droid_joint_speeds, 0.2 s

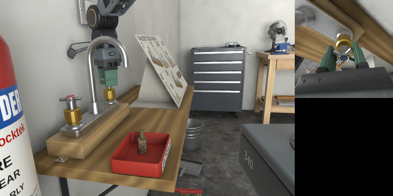R joints 41 49 68 0 62 -77, 496 -378 124, 0 -1 -100, 59 -81 1, 39. Torso joints 540. Base. Camera 307 264 240, 10 -96 -26, -99 -9 -4

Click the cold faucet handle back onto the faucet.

[0.00, 0.09, 0.00, 0.00, -0.09, 0.00, 0.99, 0.000, 0.000, 0.000, 0.00]
